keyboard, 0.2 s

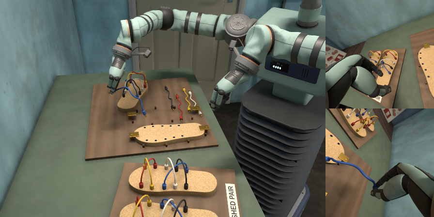R -170 466 811, -29 95 10, -24 3 -97, 0, tips 12 31 105, 13 49 105, 6 38 53. L 154 417 639, -11 98 18, 71 -4 70, 15, tips 12 -20 105, 13 -59 105, 6 -36 62. Base. Camera 632, 0 56 83, 100 0 0

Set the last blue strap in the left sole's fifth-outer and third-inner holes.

R> d31 s4 k1 e5 l5 x1
